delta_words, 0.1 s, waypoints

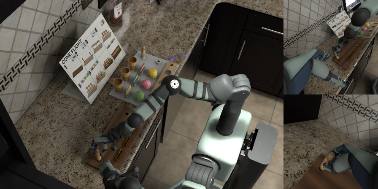R -173 1413 743, -18 91 -38, -91 -1 42, 17, tips 13 25 104, 17 54 105, 3 54 104, -10 49 102. L -78 1248 577, 29 91 29, 71 0 -70, 81, tips 13 10 103, 18 -89 104, 3 -90 105, -11 -90 102. Base. Camera 1506, 2 79 61, 100 -2 0

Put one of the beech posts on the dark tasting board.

R down 10 close 15t502517494i500488496m500495498r500501500 L right 0 tipaway 0 B500500500
